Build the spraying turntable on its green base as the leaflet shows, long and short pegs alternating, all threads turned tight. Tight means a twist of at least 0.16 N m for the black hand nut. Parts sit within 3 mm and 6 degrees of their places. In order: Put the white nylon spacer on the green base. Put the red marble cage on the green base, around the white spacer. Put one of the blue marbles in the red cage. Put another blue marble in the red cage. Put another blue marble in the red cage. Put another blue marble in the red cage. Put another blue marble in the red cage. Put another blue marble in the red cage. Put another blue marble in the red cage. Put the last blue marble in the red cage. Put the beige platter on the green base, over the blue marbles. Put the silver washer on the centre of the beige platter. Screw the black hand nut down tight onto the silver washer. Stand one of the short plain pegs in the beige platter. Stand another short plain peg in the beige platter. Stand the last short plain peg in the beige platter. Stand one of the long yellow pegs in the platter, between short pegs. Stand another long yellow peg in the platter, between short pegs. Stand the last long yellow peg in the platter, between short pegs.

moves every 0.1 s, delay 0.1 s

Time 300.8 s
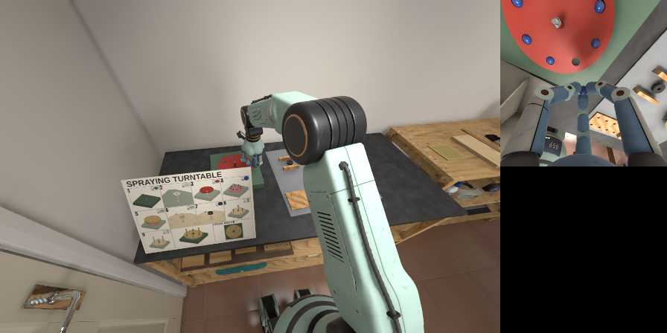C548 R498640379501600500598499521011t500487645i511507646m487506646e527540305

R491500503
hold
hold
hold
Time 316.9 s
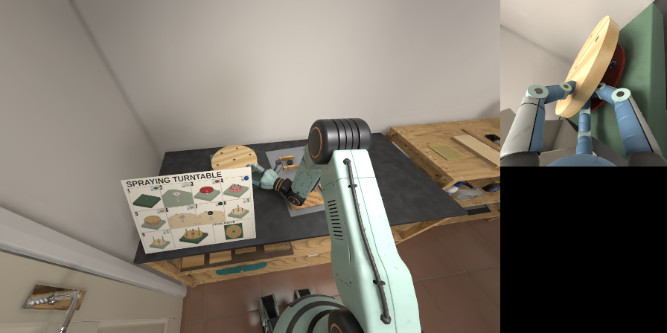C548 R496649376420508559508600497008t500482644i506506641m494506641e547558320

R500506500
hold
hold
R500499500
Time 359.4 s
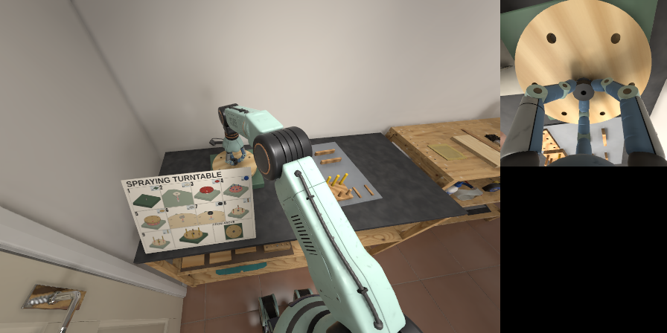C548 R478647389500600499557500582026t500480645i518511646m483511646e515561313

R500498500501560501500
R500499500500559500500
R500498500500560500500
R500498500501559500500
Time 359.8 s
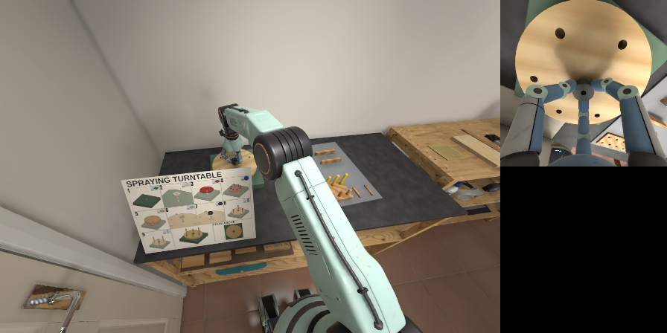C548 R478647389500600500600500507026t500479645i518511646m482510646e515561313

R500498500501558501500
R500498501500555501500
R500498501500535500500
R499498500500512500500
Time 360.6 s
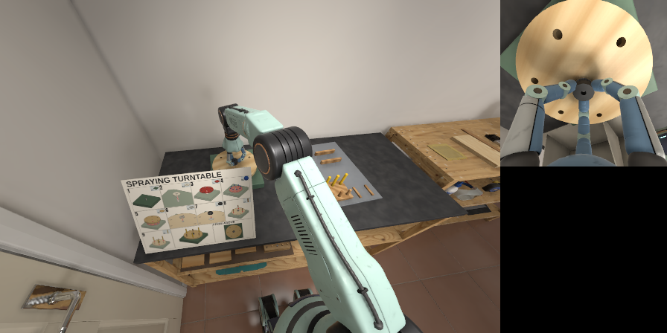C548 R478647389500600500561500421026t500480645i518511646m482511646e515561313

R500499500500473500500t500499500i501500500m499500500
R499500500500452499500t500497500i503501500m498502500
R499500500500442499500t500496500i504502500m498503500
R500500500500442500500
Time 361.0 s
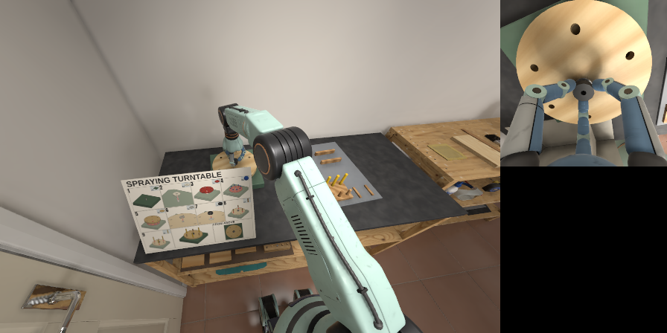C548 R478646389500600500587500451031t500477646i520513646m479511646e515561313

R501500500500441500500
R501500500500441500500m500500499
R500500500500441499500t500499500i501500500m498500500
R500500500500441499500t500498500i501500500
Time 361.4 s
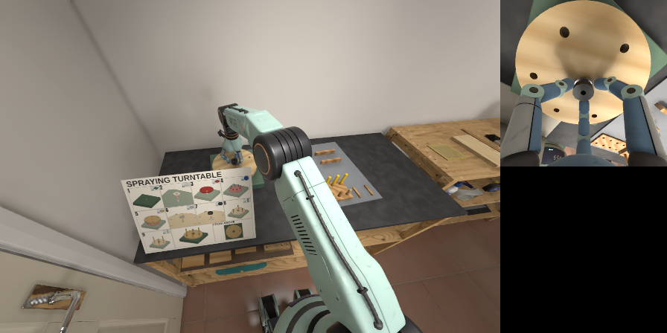C548 R478646389500600500593500536036t500475646i523514647m478513646e515561313

R500501500500441500500t500498501i501500500m498501501
R500501500500442500500t500498501i501500500m498501500
R500500500500442499500
R500500500500441499500
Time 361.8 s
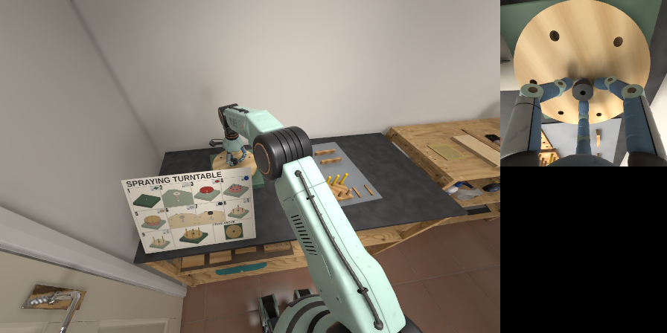C548 R478647389500600500530500595039t500472646i524514647m476514647e515560313

R500500500499441499500
R500500500499442499500
R500500500500441500500
R500500500500441500500
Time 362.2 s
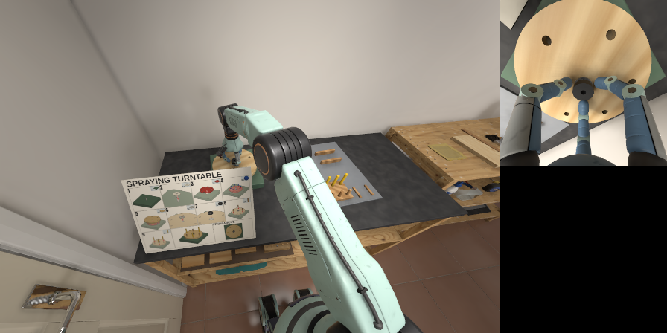C548 R478647389500600500445500584041t500472647i524514647m475514646e515561314

R500499500500441499500
R500500500500442499500
R500500500500441499500
R500500500500442500500
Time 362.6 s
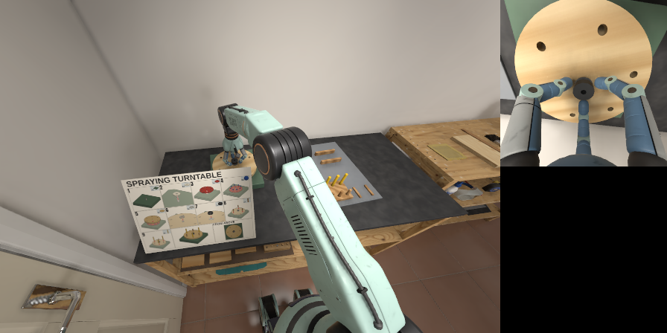C548 R478646389500600500400500509041t500472647i524514647m475514646e515561313

R500500500500441500500
R500500500500442499500
R500500500500441499500
R500500500500442500500
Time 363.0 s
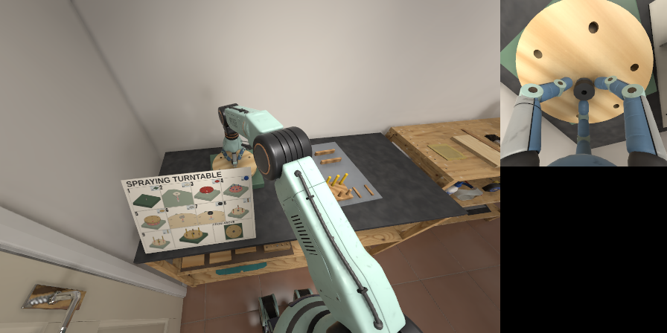C548 R478646389500600500430500428041t500472647i524514647m475514646e515561313

R500500500500442500500
R500500500500446499500t500505500i496498500m504498500
R500500500500463499500
R500500500500482500500t500505500i496498500
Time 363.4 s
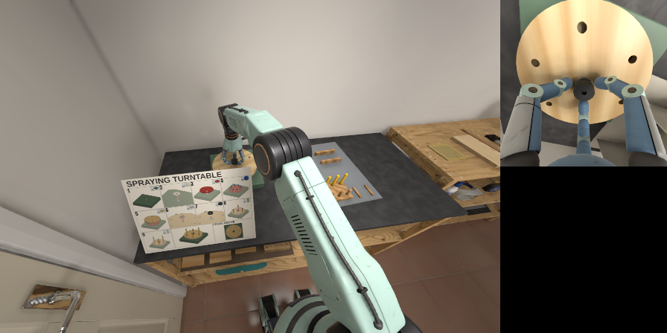C548 R478646389500600500508500400039t500473647i524514647m476514646e515561314

Rt500505500i496497500m504498500
R500500500500501500500t500505500i500499500m504498500
Rt500500499
R500500500500506500500t500506497i492495496m506496497
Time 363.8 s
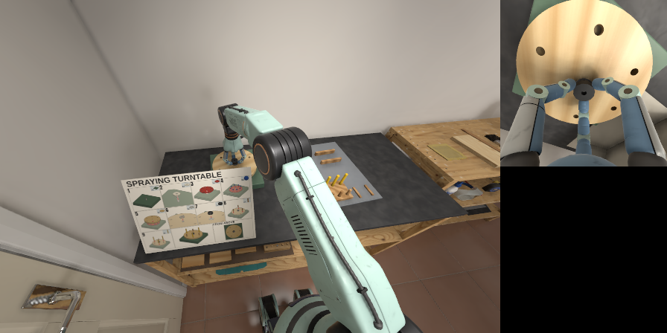C548 R478646389500600500523500403030t500478647i520512647m480512647e515561314

R500500500500526501500t500517492i478488488m518489490
R500500500501548501500t500522490i472485484m523485485
R500499500500557500500t500522489i472486483m524485484
R499499500500559500500t500523487i470485480m527482481
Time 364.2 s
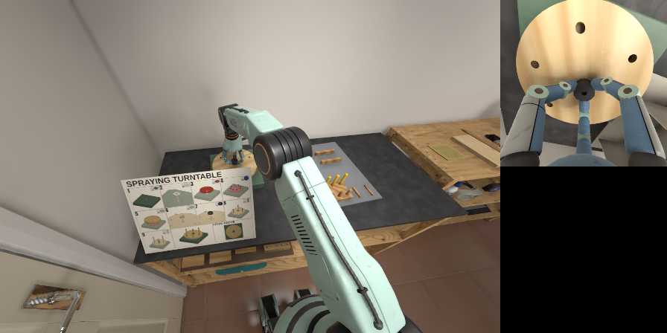C548 R478647389500600500485500401026t500480646i519510646m482512646e515560313

R499499500500559501500t500526485i467483477m530481478
R499499500500560501500t500527485i466483476m531480477
R499499500500559501500
R499499500500559500500
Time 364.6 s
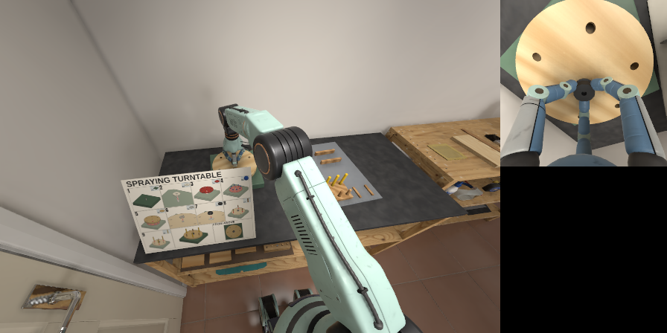C548 R478647389500600500414500450026t500481646i519510646m482512646e515561313

R499499501500559500500
R499499501500560501500
R499498501501559501500
R499498501501560501500
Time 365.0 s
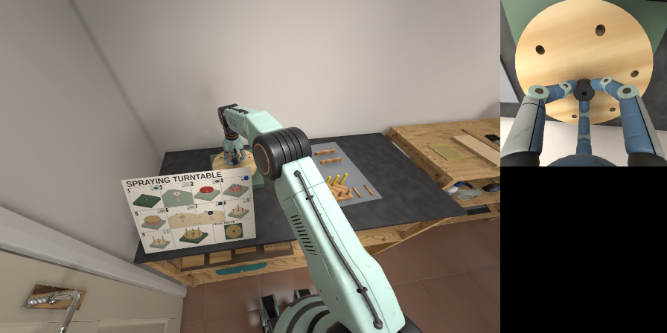C548 R478647389500600499407500536025t500480646i519509646m482511646e515561314

R499499501501558501500t500527484i465485476
R499499501500559501500
R500498502500559501500
R500498502501559500500
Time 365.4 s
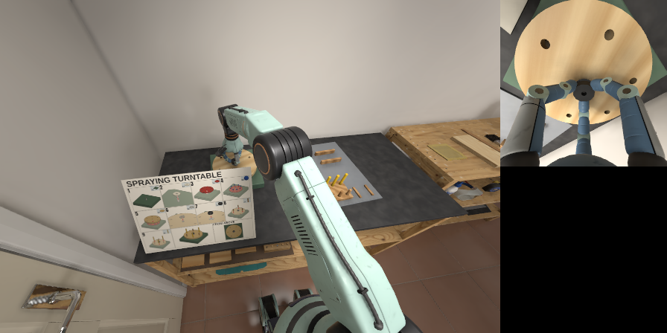C548 R478647389500600500470500595025t500481646i518510646m482511646e515561313

R500498502501559500500
R501498501501559501500m531480476
R501498501501560501500
R501498501500560501500
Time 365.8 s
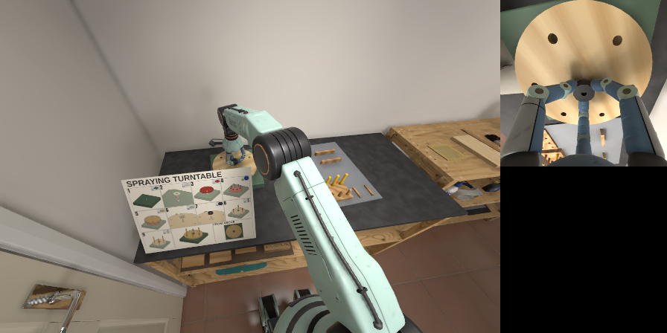C548 R478647389500600500555500584025t500481646i518510646m481511646e515561313

R501498501500558501500
R501498501501560500500
R501498500501560500500
R501498500500559500500
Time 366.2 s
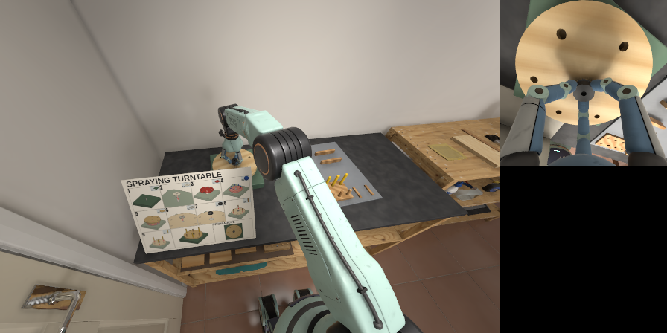C548 R478647389500600500600500508025t500481646i518510646m481511646e515561313

R501498500500558501500
R500498499501556500500
R500498499500535500500
hold
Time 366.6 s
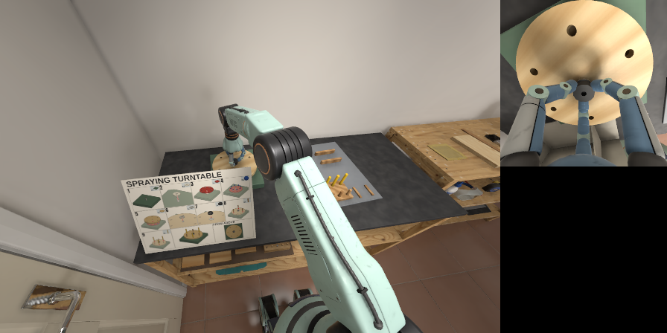C548 R478647389500600500571500429025t500481646i518511646m481511646e515561313

hold
Rt500521489i472488483m527483482
Rt500515493i480491490m520488489
R500498499500499500500t500505498i493497497m507495497
R500499499500493500500t500499500i501500500m499500500
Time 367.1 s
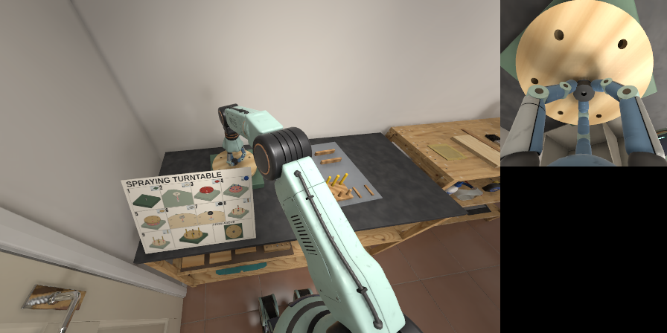C548 R478647389500600500563500422026t500480646i518511646m481511646e515561313

R500500499500473500500t500497500i502501500m498501500
R500500500500453499500t500496500i504502500m496503500
R500500500500444499500t500494500i505503500m495504500
R500500500500442500500t500495500i504502500m496503500
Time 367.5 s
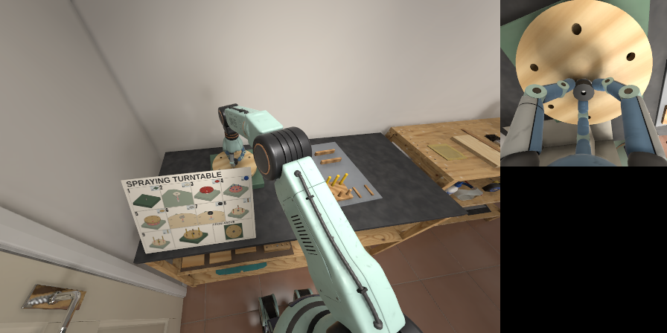C548 R478647389500600500587500452033t500476647i520512646m478512646e515561314

R500500500500441500500t500497500m499501500
R500500500500441500500
R500500500500441499500
R500500500500441499500
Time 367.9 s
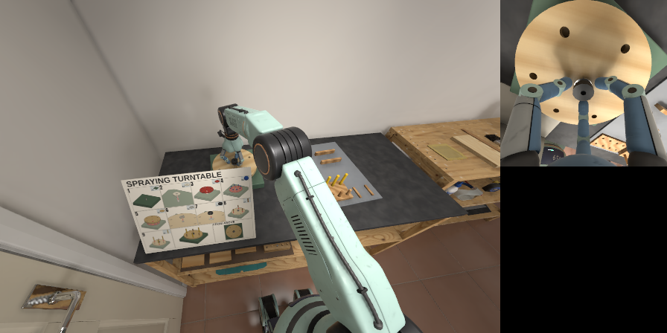C548 R478647389500600500593500536041t500472647i524514646m475514646e515561313

R500500500500441500500
R500500500500441500500
R500500500500442499500
R500500500500442499500
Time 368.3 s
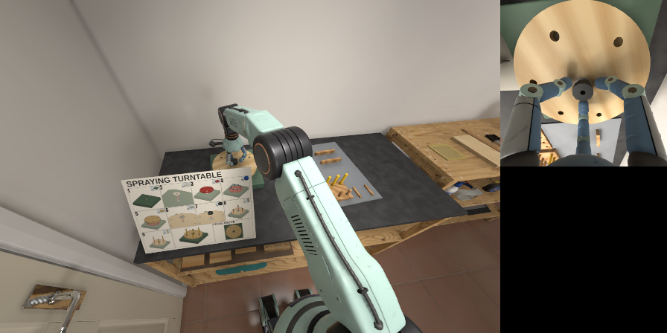C548 R478647389500600500530500595041t500472647i524514646m475514646e515560313

R500501500499442499500
R500500500499442499500
R500500500500441500500
R500500500500441500500
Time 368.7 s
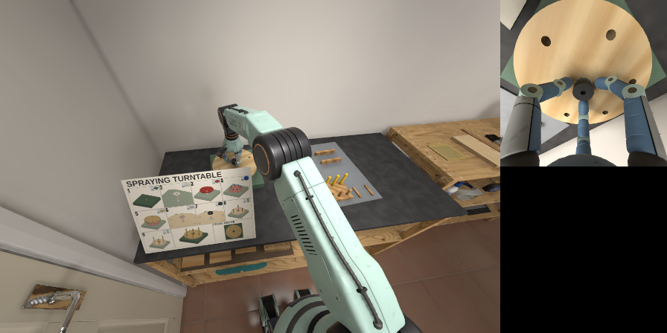C548 R478647389500600500446500584041t500472647i524514646m475514646e515561314

R500500500500441499500
R500500500500441499500
R500500500500442499500
R500500500500441500500
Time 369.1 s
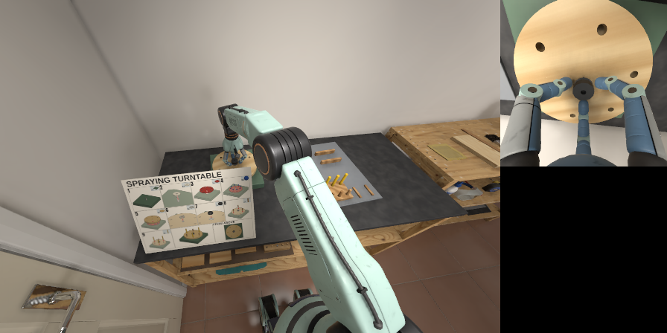C548 R478647389500600500401500511041t500472647i524514646m475514646e515561313

R500500500500441500500
R500500500500441499500
R500500500500441499500
R500500500500442500500
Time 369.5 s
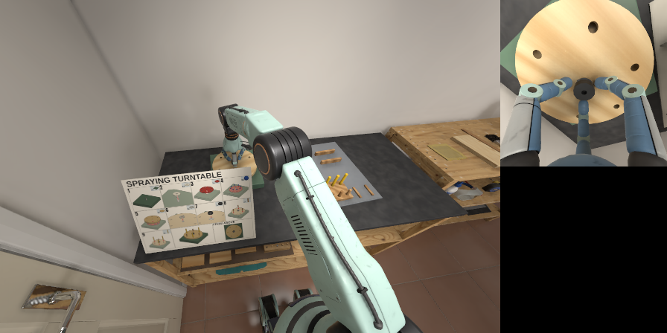C548 R478647389500600500430500429041t500472647i524514646m475514646e515561314

R500499500500442500500
R500499500500445499500t500505500i496498500m504498500
R500500500500463499500
R500501500500483500500t500505500i496497500m504498500
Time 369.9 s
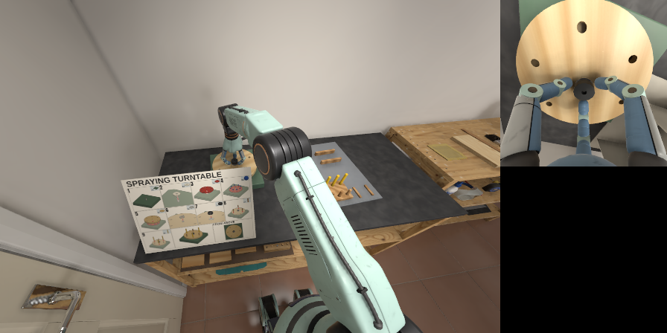C548 R478647389500600500508500400039t500473647i524514646m476514646e515561314

Rt500505500i496497500m504498500
R500500500500501500500t500505500i496497500m504498500
R500500500500502500500t500499500i500499500m504498500
R500500500500506500500t500510495i487493493m512493494
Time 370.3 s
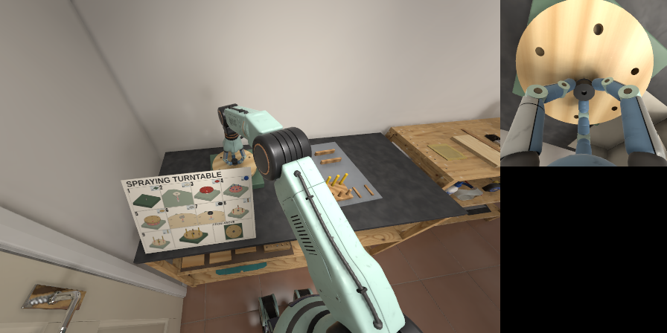C548 R478647389500600500522500403030t500478647i520512647m480512647e515561314

R500500500500526500500t500521489i474485484m524486485
R500500500500547501500t500529483i466481474m532481475
R500499500501557501500t500528484i466482475m531481476
R500499500500559500500
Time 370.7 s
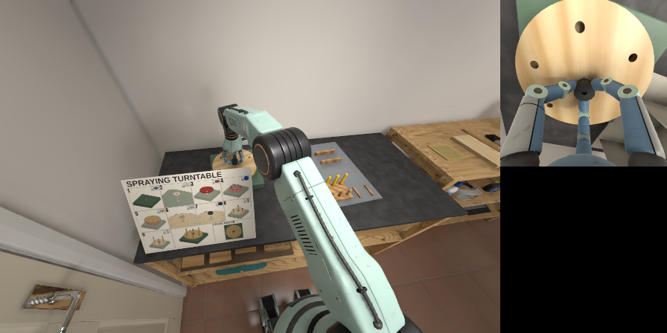C548 R478647389500600500485500401026t500479646i519510646m482510646e515561313

R500499500500559500500t500526485i467481476m531483478
R500499500500560501500
R500498500500560501500
R499498500500559501500
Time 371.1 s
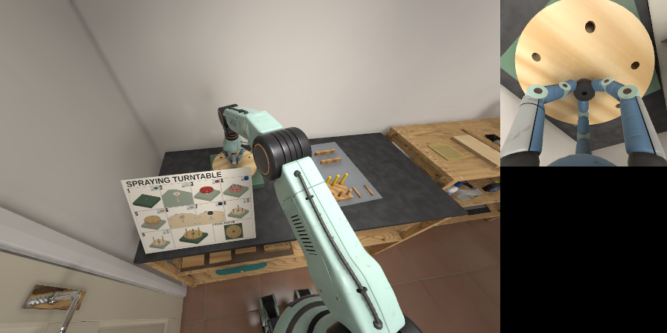C548 R478647389500600500413500451026t500480646i519511646m482510645e515561313

R499499500501560500500
R499498500501560500500
R499498500500560501500
R499498500500559501500
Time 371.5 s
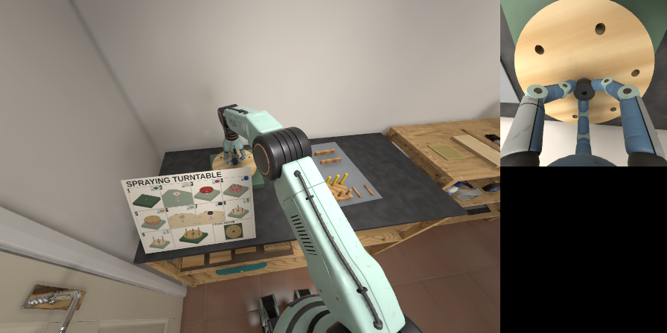C548 R478647389501600500407501537026t500480646i519510646m482510645e515561313

R499498500501559501500
R499498501501559501500
R499498501500559501500
R499498501500558501500
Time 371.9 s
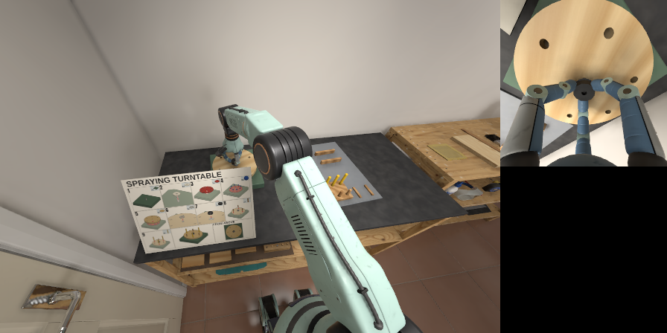C548 R478647389500600500471500596026t500479646i518511646m482509645e515561313

R499498501501560500500
R499498501501559500500m532485477
R499498501501560501500
R500498502501559501500
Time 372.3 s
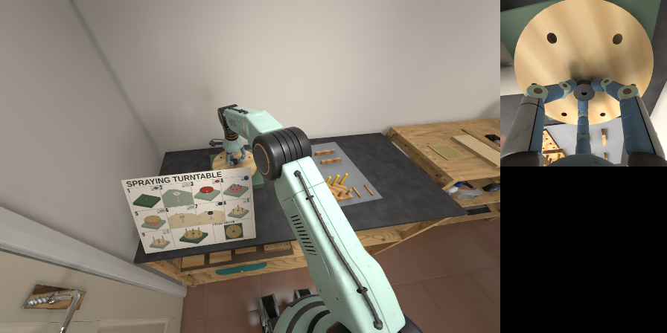C548 R478647389500600500556500583026t500480646i518511646m482509646e515561313

R500498502500559501500
R500498501500560500500
R500498501500559500500
R501498501501559500500
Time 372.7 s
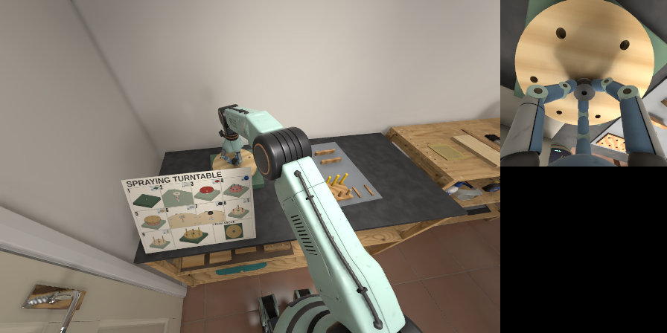C548 R478647389500600499600500507026t500480645i518511646m482510645e515561313

R501498501501559500500
R501498501501555501500
R501498501500535501500i468480476
R501498500500511500500
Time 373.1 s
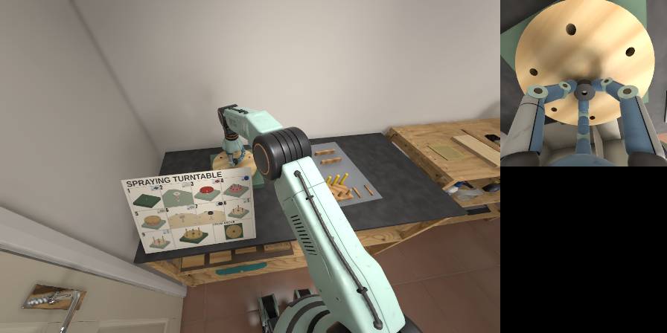C548 R478647389500600500569500428026t500480645i518511646m482510645e515561313

hold
R501498500500500500500
hold
Rt500520490i474484483m526488484
R501498500500498500500t500507497i490494496m509496496
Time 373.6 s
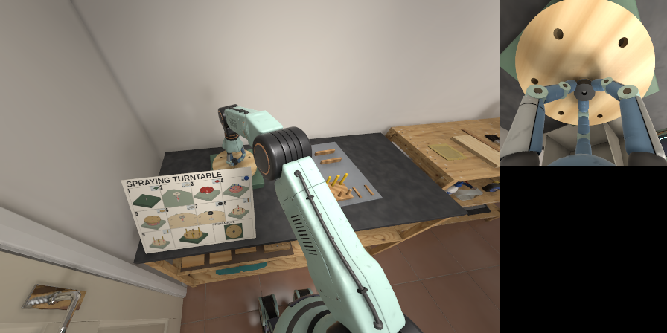C548 R478647389500600500561500421026t500480645i519511646m482510645e515561313

R501499500500493500500t500499500i501500500m499500500
R501499500500473499500t500497500i503501500m498501500
R500499500500452499500t500496500i504502500m497502500
R500500500500443500500
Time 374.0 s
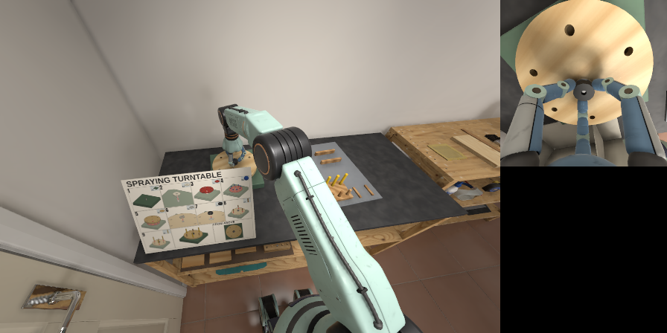C548 R478647389500600500581500442032t500477646i520512646m478510646e515561313

R500501500500441500500m500502500
R500500500500442499500t500498500i502501500m499502500
R500500500500441499500t500498500m498502500
R500500500500441500500
